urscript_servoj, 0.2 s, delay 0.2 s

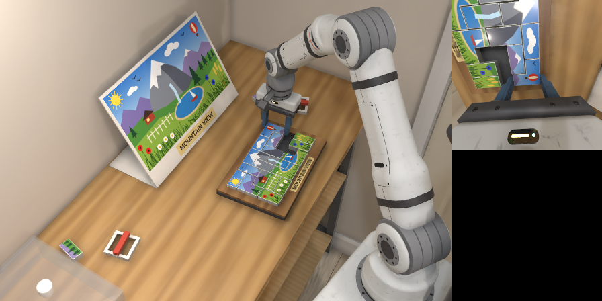R joints 24 35 103 0 42 -128, 551 -219 37, 0 0 -100, 97 24 0, 55. Torso joints 493. Base. Camera -88 724 1136, 45 -52 -73, -75 -66 0
servoj([0.4204, 0.6121, 1.7931, 0.0025, 0.7361, -2.2359])
rq_move(128)
set_torso([0.493])
set_base([0.000, 0.000, 0.0000])

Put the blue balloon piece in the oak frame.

servoj([0.4213, 0.6126, 1.7933, 0.0023, 0.7356, -2.2366])
rq_move(100)
set_base([0.000, 0.000, -0.0001])
